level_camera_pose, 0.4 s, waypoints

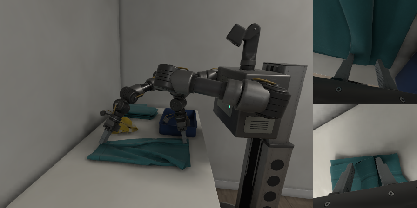R -270 471 900, -42 82 -39, 3 44 90, 46. L 172 471 953, 22 97 -6, 14 3 99, 46. Base. Camera 503, 1 27 96, 100 -3 0
R432618475458582461503544590046 L543618488522597494514503599046 B500500500

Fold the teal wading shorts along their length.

R435603475461591488510517598046 L543603487514599498514500599046
